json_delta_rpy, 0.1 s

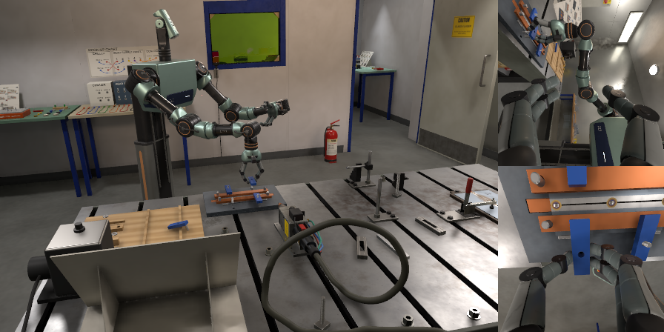R 640 -183 73, -1 -2 -100, -77 -63 2, 18, tips 0 -17 145, 12 18 146, -12 17 146. L 546 144 295, -6 -100 -4, -7 -3 100, 64, tips 0 41 146, 12 -40 147, -12 -40 147. Base. Camera 1383 -1564 707, -45 83 -34, 88 47 -4

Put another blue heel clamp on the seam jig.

{"right": {"position": {"x": 0.2, "y": -0.3, "z": -1.1}, "grip": 0.03}}
